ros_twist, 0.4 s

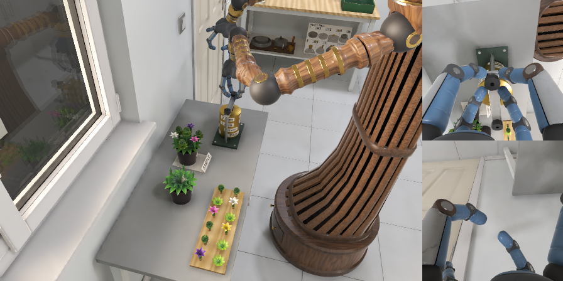R 678 -399 279, 35 -9 -93, 82 52 26, 36, tips 0 -28 163, 146 0 157, 0 28 162, -146 0 157. L 581 -98 206, 0 0 -100, -88 -48 0, 38, tips 0 29 178, 29 0 179, 0 -29 179, -28 0 179. Camera 617 1286 1098, 4 -75 -66, -100 -6 2

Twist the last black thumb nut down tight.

right_twist: {linear: {x: 0.000, y: 0.000, z: 0.000}, angular: {x: 0.00, y: 0.00, z: 0.00}}
right_gripper: {position: 0.036}
right_thumb: {thumb_x: 0.000, thumb_y: 0.000, thumb_z: 0.000}
right_index: {index_x: 0.000, index_y: 0.000, index_z: 0.000}
right_middle: {middle_x: 0.000, middle_y: 0.000, middle_z: 0.000}
right_ring: {ring_x: 0.000, ring_y: 0.000, ring_z: 0.000}
left_twist: {linear: {x: -0.001, y: 0.001, z: 0.000}, angular: {x: 0.00, y: -0.01, z: 1.92}}
left_gripper: {position: 0.025}
left_thumb: {thumb_x: 0.000, thumb_y: -0.020, thumb_z: 0.000}
left_index: {index_x: -0.022, index_y: 0.000, index_z: 0.000}
left_middle: {middle_x: 0.000, middle_y: 0.019, middle_z: 0.001}
left_ring: {ring_x: 0.012, ring_y: 0.001, ring_z: 0.001}
